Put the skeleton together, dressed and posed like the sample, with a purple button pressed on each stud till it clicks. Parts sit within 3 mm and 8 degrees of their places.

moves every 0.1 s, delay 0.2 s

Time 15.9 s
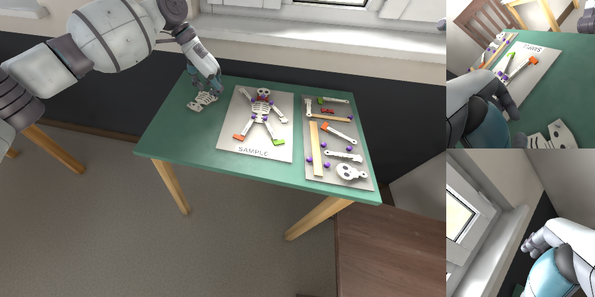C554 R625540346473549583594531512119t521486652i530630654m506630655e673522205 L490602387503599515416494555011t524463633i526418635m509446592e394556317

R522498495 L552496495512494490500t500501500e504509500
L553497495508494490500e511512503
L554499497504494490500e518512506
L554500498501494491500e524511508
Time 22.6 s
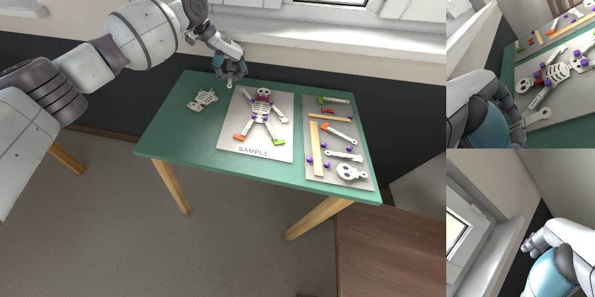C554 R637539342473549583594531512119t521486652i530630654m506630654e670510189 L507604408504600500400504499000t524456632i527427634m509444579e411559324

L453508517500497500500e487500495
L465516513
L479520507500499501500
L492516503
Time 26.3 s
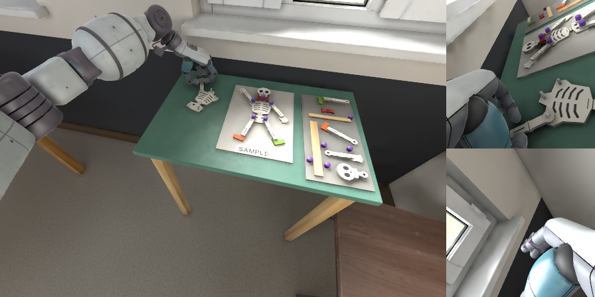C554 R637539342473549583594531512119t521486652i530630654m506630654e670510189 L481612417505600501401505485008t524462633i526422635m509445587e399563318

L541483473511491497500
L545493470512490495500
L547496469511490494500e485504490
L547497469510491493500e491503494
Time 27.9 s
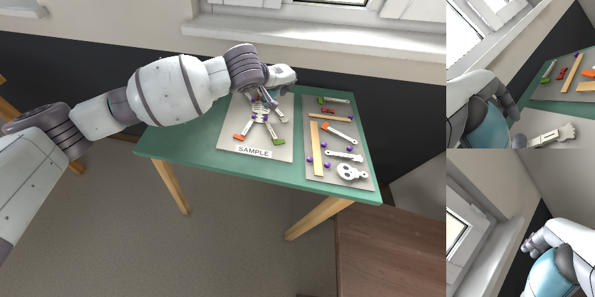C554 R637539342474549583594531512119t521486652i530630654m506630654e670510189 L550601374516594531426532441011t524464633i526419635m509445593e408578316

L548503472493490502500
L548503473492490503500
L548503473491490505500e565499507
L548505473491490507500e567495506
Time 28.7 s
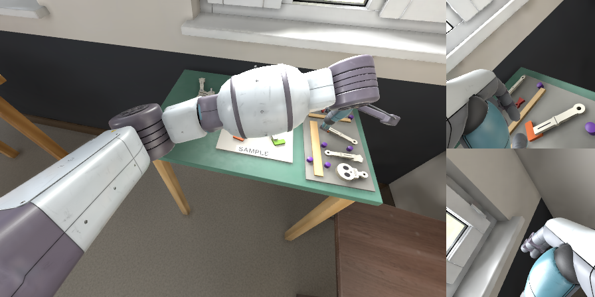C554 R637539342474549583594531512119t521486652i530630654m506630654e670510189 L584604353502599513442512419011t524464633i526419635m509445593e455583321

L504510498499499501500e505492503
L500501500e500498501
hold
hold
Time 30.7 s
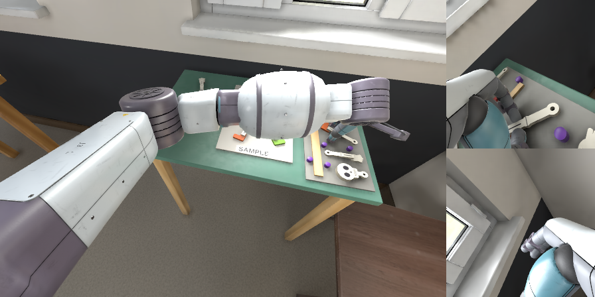C554 R637539342474549583594531512119t521486652i530630654m506630654e670510189 L592616349497600508446505416001t525457631i527426633m509446583e464574324

Li501505499
Lt501494499m500499499
hold
Li501505498
Li501506498
hold
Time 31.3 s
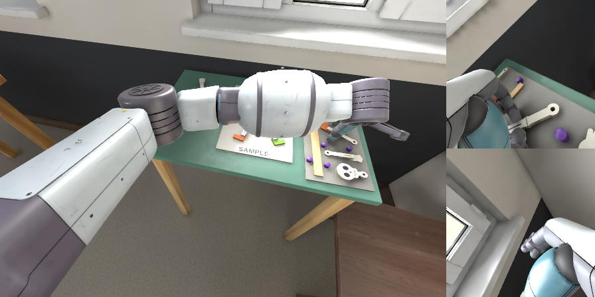C554 R637539342474549583594531512119t521486652i530630654m506630654e670510189 L592616349497600508446505416000t525456632i527427634m509444579e464572325

hold
L500498500
L500494500e499495502
L501489500t501494498e500492503
L498484501e499491503
L487475502500496499500e491489504
L472470505500492499500e481488506
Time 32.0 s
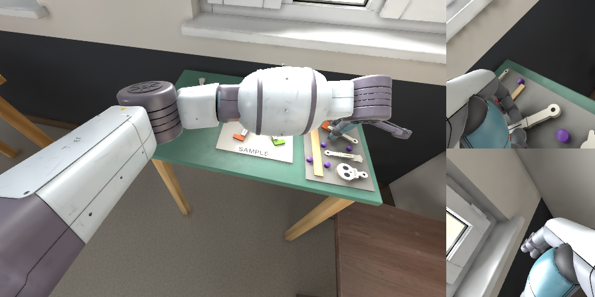C554 R637539342473549583594531512119t521486652i530630654m506630654e670510189 L592614349497600508446505416000t525456632i527427634m509444579e463570325

L457478508499487500500e471493505
L448491510499485500500e465500502
L444499510499483500500e462504500
L444501510499483500500e462505498
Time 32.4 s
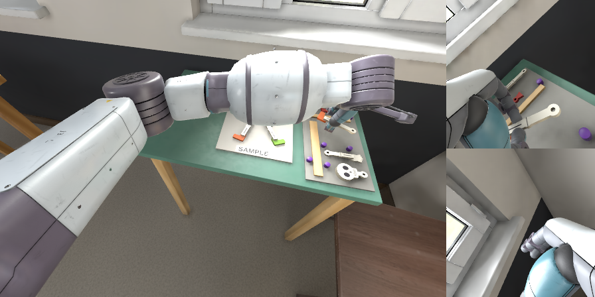C554 R637539342473549583594531512119t521486652i530630654m506630654e670510189 L583604351497600508454506411000t525456632i527427634m509444579e457566327

L444501510499483500500e463505497
L443501511499483500500e463504496
L443501510499482501500e463504495
L443501510499482501500e464503494
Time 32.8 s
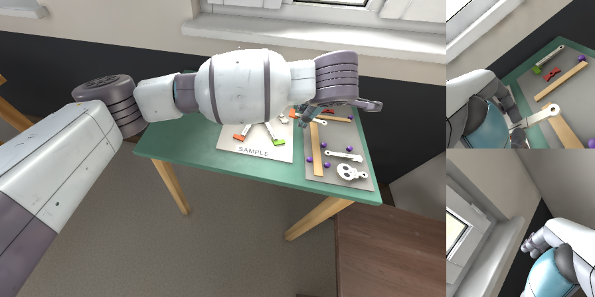C554 R637539342473549583594531512119t521486652i530630654m506630654e670510189 L561604355497600506476505403000t525456632i527427634m509444579e441569327

L444500510499483500500e464504492
L443501510500483500500e463504491
L443501510500483500500e464502490
L443501510499483501500e465502490
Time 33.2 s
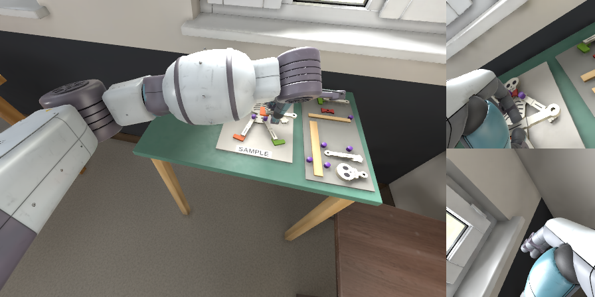C554 R637539342473549583594531512119t521486652i530630654m506630654e670510189 L538604359497600505499505400000t525456632i527427634m509444579e426570324

L443501511499483500500e465502488
L443501510500482500500e465498488
L443500510500482500500e462481491
L444500510500483500500e461464494
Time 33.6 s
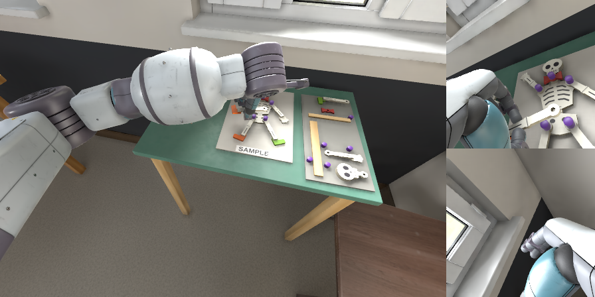C554 R637539342473549583594531512119t521486652i530630654m506630654e670510189 L516604363497600503522504403000t525456632i527427634m509444579e411571320

L443499511500483500500e460455494
L443500510499483500500e463466490
L443500510499483500500e466471488
L444501510499483500500e470480486
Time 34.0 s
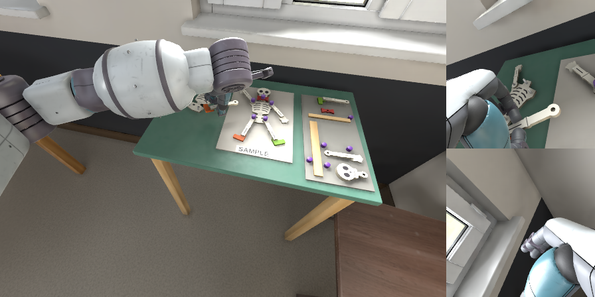C554 R637539342473549583594531512119t521486652i530630654m506630654e670510189 L494604367497600503545504411000t525456632i527427634m509444579e395560316

L445501510500483500500e470489483
L448506509500484500500e474500482
L460514507500488500500e480505485
L476520504500493500500
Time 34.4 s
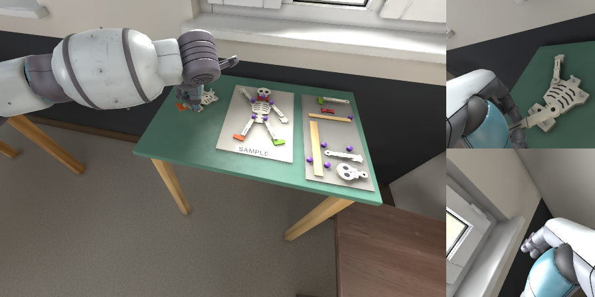C554 R637539342473549583594531512119t521486652i530630654m506630654e670510189 L471605371498600502564503424000t525456632i527427634m509444579e382552311

L491516501
L497506500
L500500500
hold
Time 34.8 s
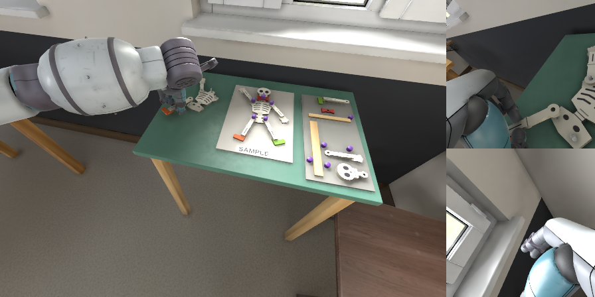C554 R637539342473549583594531512119t521486652i530630654m506630654e670510189 L460611373498600502573502432000t525456632i527427634m509444579e376555306

hold
L498502501500500501500
L496504501
L497505501500500501500
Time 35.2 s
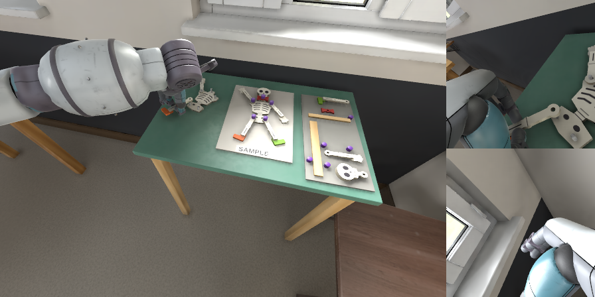C554 R637539342473549583594531512119t521486652i530630654m506630654e670510189 L460611373498600502573503432000t525456632i527427634m509444579e376555306

L499504500
L500504500
L500504500
L500505500
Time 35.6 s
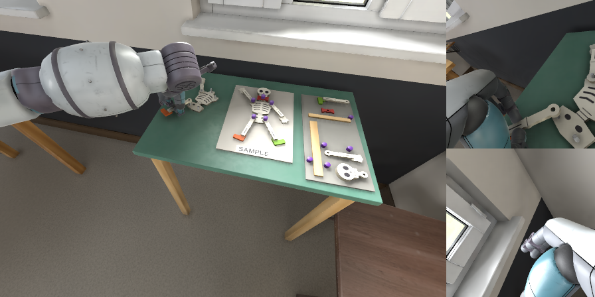C554 R637539342474549583594531512119t521486652i530630654m506630654e670510189 L459612373497600502573504432000t525456632i527427634m509444579e376555306

L500507500
L500508500
L500508500
hold
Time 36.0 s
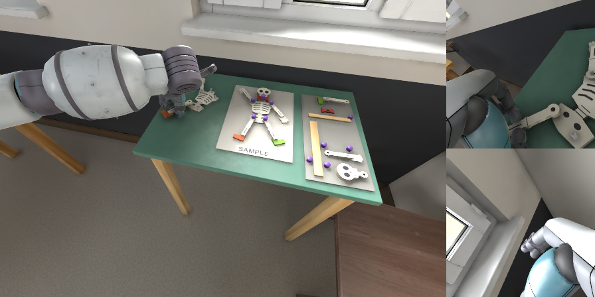C554 R637539342473549583594531512119t521486652i530630654m506630654e670510189 L459614373497600502573504432000t525456632i527427634m509444579e376556305

hold
hold
L500500500
hold
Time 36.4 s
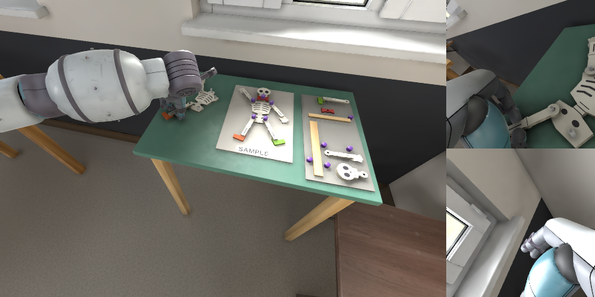C554 R637539342474549583594531512119t521486652i530630654m506630654e670510189 L459616373497600502573504432000t525456632i527427634m509444579e376558305

Lt500497499i500503499
Lt500499500i500501500
Lt500501500i500499500
hold
Lt500501499i500499499
Lt500501500
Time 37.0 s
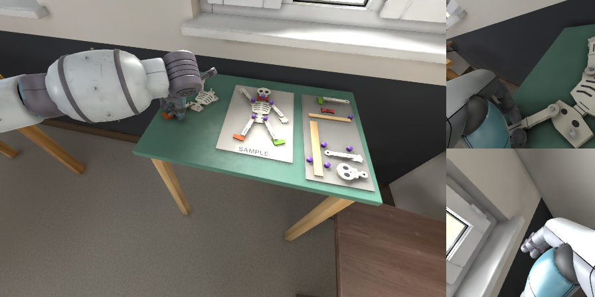C554 R637539342473549583594531512119t521486652i530630654m506630654e670510189 L459616373497600502573504432001t524456633i527426635m509444579e376558305

Lt501504500i500496500
Li500496500
Lt500503500i500497500m500500501
Lm500501507
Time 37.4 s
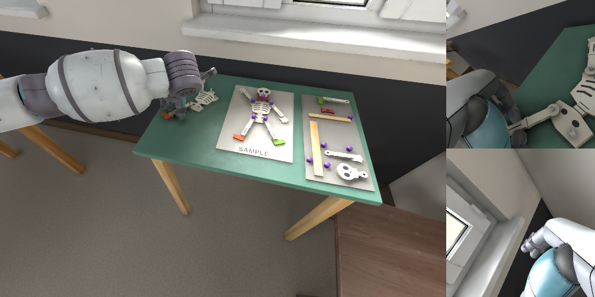C554 R637539342474549583594531512119t521486652i530630654m506630654e670510189 L459616373497600502573504432003t524458633i527424634m509444579e376558305

L500493500t499501501i499500501m500502509
L500481500m500502509e498489501
L508471501503502500500t500503501i499498501m500500507e500485504
L522466502509504500500m500499505e508487509
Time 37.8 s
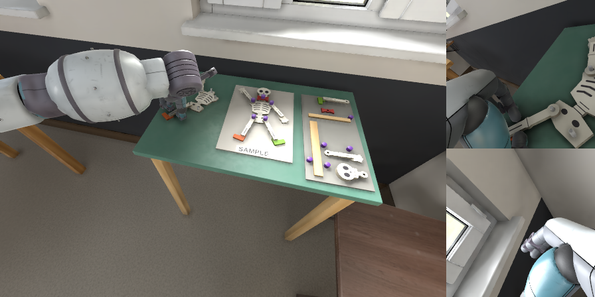C554 R637539342474549583594531512119t521486652i530630654m506630654e670510189 L459616373497600502573504432007t524461633i527421634m509446585e376557305

L537473501514506499500t500502500e516495513
L547482502517508498500e521500515
L552492502517509498500m500500501e525505516
L554495503518509498500e528507517
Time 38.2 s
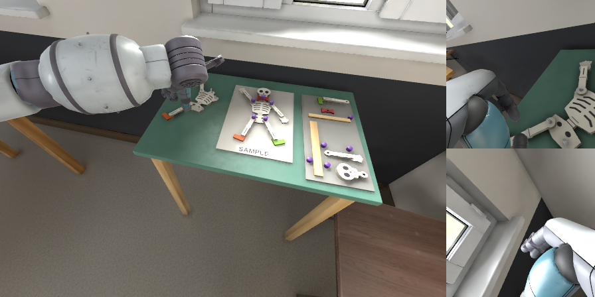C554 R637539342474549583594531512119t521486652i530630654m506630654e670510189 L466604374498599513570511429011t524464634i526420636m509446592e379553308

L555495504517509497500e530507517
L555496504515509497500e531508516
L555496505512509497500e533506516
L555497505510510498500e535505515
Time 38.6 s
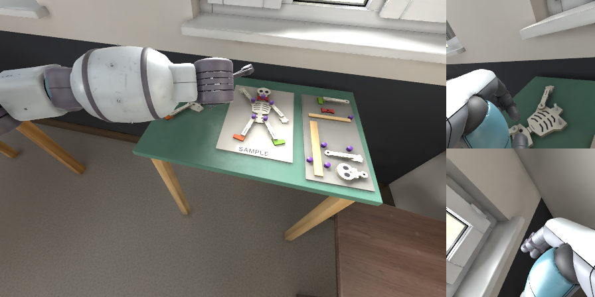C554 R637539342474549583594531512119t521486652i530630654m506630654e670510189 L488600376503593536561526425011t524464633i526419636m509446593e390555315

L556499506507510498500e536504515
L556499506505510499500e539501515
L556500506502509500500e540501514
L556499506501509501500e541499513
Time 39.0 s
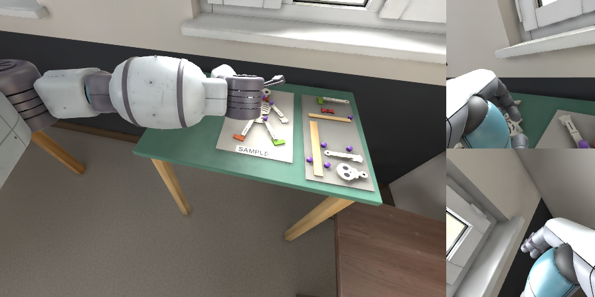C554 R637539342474549583594531512119t521486652i530630654m506630654e670510189 L510599379511587547552535422011t524464633i526419636m509446593e404557321

L556499507501509501500e540500511
L556500507501509501500e541498510
L556500507500510502500e541497509
L556501507498510503500e543495508
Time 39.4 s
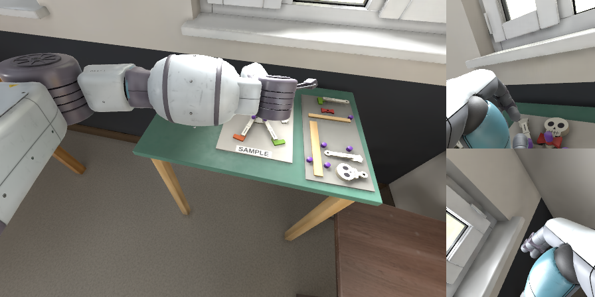C554 R637539342474549583594531512119t521486652i530630654m506630654e670510189 L530599381515587547543537418011t524464633i526419636m509446593e421557327

L556502508496509504500e545495506
L557502508494509505500e548492505
L557503508491509507500e551491503
L557504509489509509500e555489501
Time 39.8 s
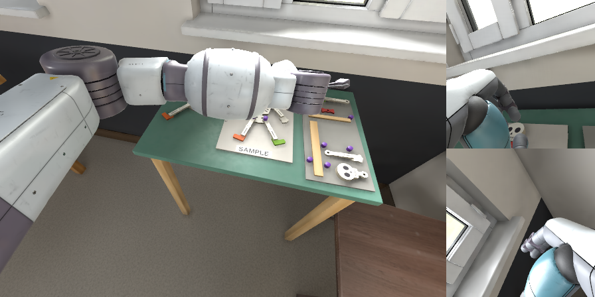C554 R637539342474549583594531512119t521486652i530630654m506630654e670510189 L555599384518588543529537412011t524464633i526419636m509446593e439555330

L557504509488509511500e559489497
L556505509487510511500e562489494
L554506509486509512500e564491489
L551509509486509512500e568492485
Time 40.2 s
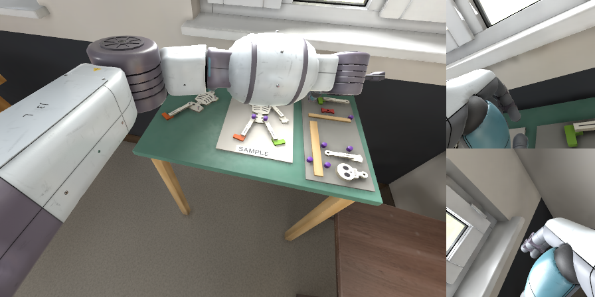C554 R637539342474549583594531511119t521486652i530630654m506630654e670510189 L578601386510595529514527405011t524464633i526419636m509446593e461551330

L544514506488507510500e562496482
L531518505492505507500
L517517503495503504500
L506510502
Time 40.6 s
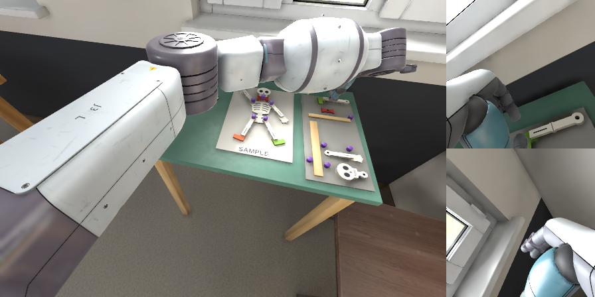C554 R637539342474549583594531511119t521486652i530630654m506630654e670510189 L598605389496599510500510400011t524464633i526419636m509446593e488548324

hold
hold
hold
L500506500501501500500
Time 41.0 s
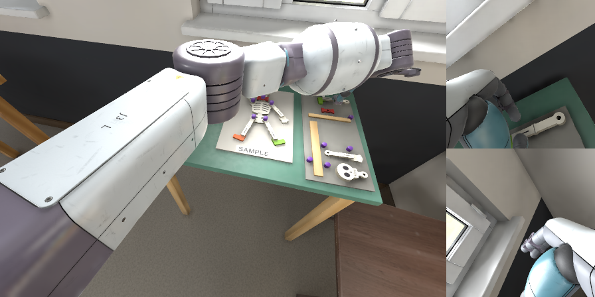C554 R637539342474549583594531512119t521486652i530630654m506630654e670510189 L602609389493600505497505400011t524464633i526419636m509446593e496549321

L499512500501502500500t500499500i500501500
L499514500500502500500t500498499i500502499
L499511501t500499500i500501500
L500506500t500499499i500502499
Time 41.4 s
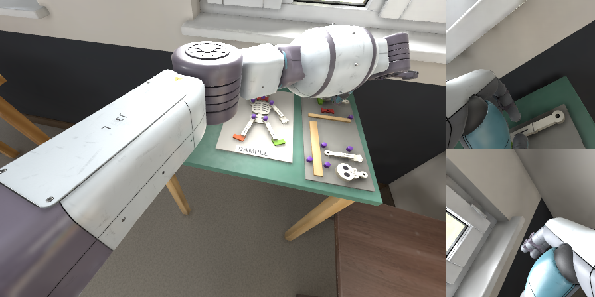C554 R637539342474549583594531512119t521486652i530630654m506630654e670510189 L602612389493600506496506400011t524464633i526419636m509446593e495550321

L500503500t500497499i500503499m500500497
Lt500495498i501505498m500501496
Lt500500501i500501501m500500501
Lt500499501i500503501
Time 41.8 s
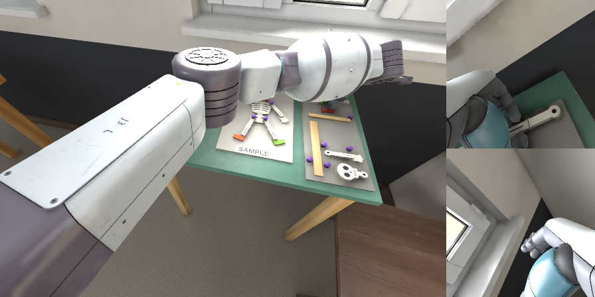C554 R637539342474549583594531512119t521486652i530630654m506630654e670510189 L602615389493600506495505400008t524462633i526422635m509446592e495552321

Lt500498501i500503501
Li501505500
Lt500496500i501505500
Lt500496500i501505500
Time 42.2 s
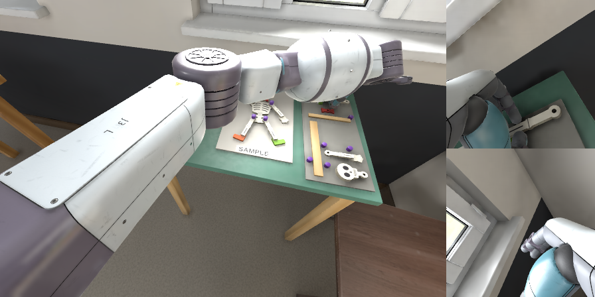C554 R637539342474549583594531512119t521486652i530630654m506630654e670510189 L602615389493600506495505400004t524460633i527425635m509446593e495552321

Lt500500499i500501499
Lt500498498i500502498m500500497
Lt500496497i500504497m500501496
hold
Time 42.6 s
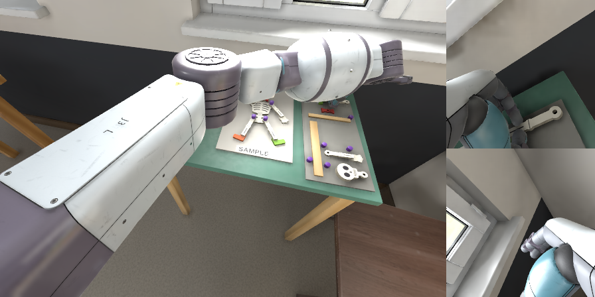C554 R637539342474549583594531512119t521486652i530630654m506630654e670510189 L602614389493600506495505400000t524458634i527429636m509446593e495552321

Lt501495499i501505498m500500496
Lm500500496
Lm500500496
Lm500500496
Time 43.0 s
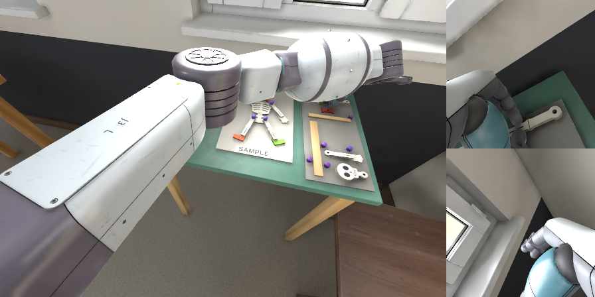C554 R637539342473549583594531512119t521486652i530630654m506630654e670510189 L602615389493600506495505400000t524457632i527429635m509446589e495552321

Lm500500496
hold
L500498500m500500496
L500495500
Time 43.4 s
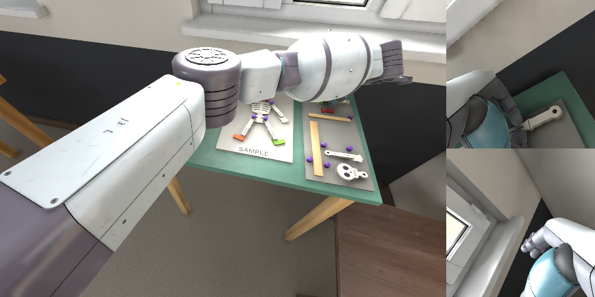C554 R637539342474549583594531512119t521486652i530630654m506630654e670510189 L602615389493600506495505400000t524457633i527429635m509446584e495552321

L500491500
L500487500t501495498i501506497m500498498
L491482498500497500500e491489505
L475478495500491500500e478487510
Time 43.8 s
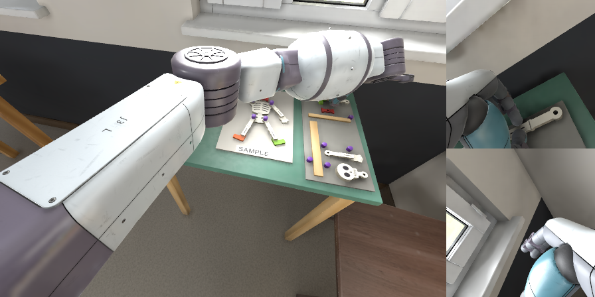C554 R637539342473549583594531512119t521486652i530630654m506630654e670510189 L602613389493600506495505400000t524457633i527429635m509446580e495551321

L458480492500485499500e467490514
L449489489499481499500e462497513
L444497488499479500500e461503511
L443501488499479500500e462506509
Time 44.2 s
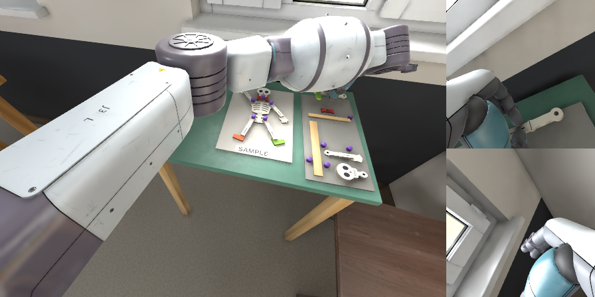C554 R637539342473549583594531512119t521486652i530630654m506630654e670510189 L593605388493600506505506400000t525457633i527429635m509444578e487547325

L444501488499479500500e463507507
L444500488499479500500e464504506
L443501487499478500500e465493507
L443501488499478501500e463482506
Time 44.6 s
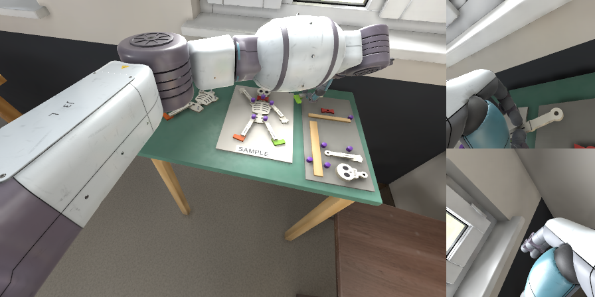C554 R637539342473549583594531512119t521486652i530630654m506630654e670510189 L571604383494600504533506406000t525457633i527429635m509444578e471549329

L443500488499479501500e465470506
L443500488499479500500e467463505
L442499488499479500500e467458503
L442499488499478500500e468455500
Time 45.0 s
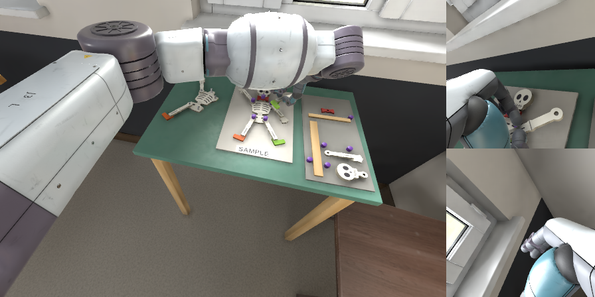C554 R637539342473549583594531512119t521486652i530630654m506630654e670510189 L549605378495600503558505419000t525457633i527429635m509444578e456544331

L443499488499479500500e471454498
L443500487499479500500e471465497
L443500487499479500500e467472495
L443500488499478500500e471467493
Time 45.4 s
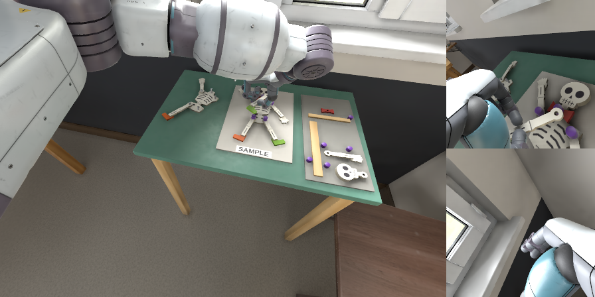C554 R637539342473549583594531512119t521486652i530630654m506630654e670510189 L527605373496600502579505439000t525457633i527429635m509444578e442527332

L443499489499478500500e474456490
L442499488499478500500e473462490
L442499487499479501500e465480490
L442502487499479501500e461495489
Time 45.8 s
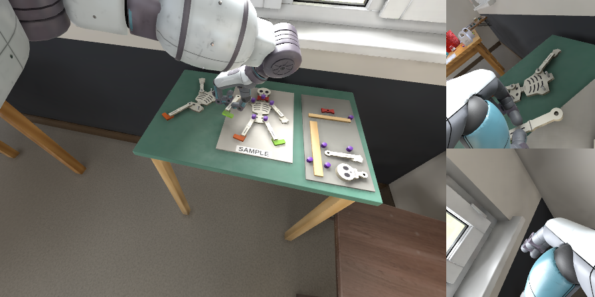C554 R637539342473549583594531512119t521486652i530630654m506630654e670510189 L504605368496600501593504463000t525457633i527429635m509444578e430513329

L450507490499482500500
L464515492500486500500
L480516495500492501500
L492510498
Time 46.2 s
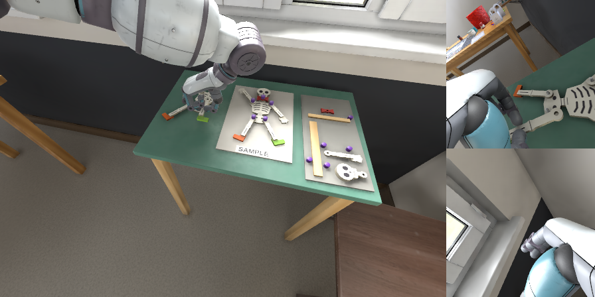C554 R637540342473549583594531512119t521486652i530630654m506630654e670510189 L484605364497600500599503487000t525457633i527429635m509444578e415509325

hold
L500500500499500500500
hold
hold
